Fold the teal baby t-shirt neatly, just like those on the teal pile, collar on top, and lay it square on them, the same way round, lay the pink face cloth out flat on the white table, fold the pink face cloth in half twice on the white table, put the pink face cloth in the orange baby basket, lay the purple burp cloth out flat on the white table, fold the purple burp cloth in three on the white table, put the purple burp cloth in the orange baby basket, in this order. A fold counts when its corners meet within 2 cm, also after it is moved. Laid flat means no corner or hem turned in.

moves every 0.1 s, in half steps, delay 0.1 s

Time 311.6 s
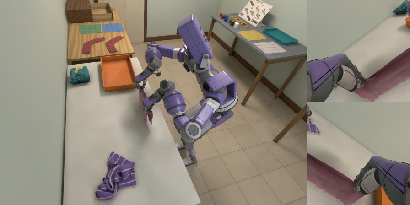C546 R494717495500600500404500472001t515536625i521552626m504553626r487547622e514682576 L509717444500600500596500528000t515462625i522448626m504450625r487453621e565698389

hold
hold
hold
hold
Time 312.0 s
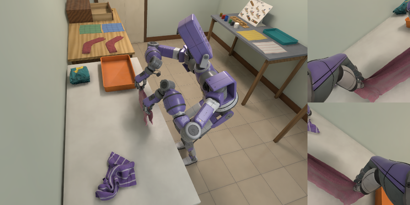C546 R494717495500600500404500472001t515536625i521552626m504553626r487547622e514682576 L509717444500600500596500528000t515462625i522448626m504450625r487453621e565698389

hold
hold
hold
hold
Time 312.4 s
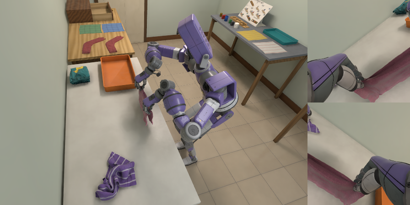C546 R494717495500600500404500472001t515536625i521552626m504553626r487547622e514682576 L509717444500600500596500528000t515462625i522448626m504450625r487453621e565698389

R500506500501500498500 L500506500e503498499
R497514501 L498512499501500498500e505494496
R494522498499500497500 L494520498501498496500e503486492
R491526499501500496500 L491526496501498496500e503494495
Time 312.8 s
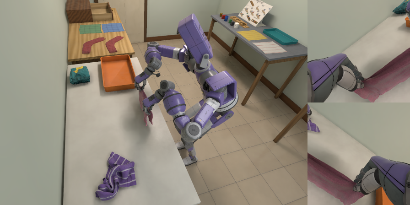C546 R493719495501600501404501472001t515536625i521551626m504553626r487547622e514683576 L508719444501600500596499528000t515462625i522448626m504450625r487453621e566697389

R487530498502500494500 L486528496503500495500e506508499
R484530495502500494500 L484532495504500493500e503512502
R482528495502500494500 L483528494503500492500
R479522496503500492500 L480522494502500494500
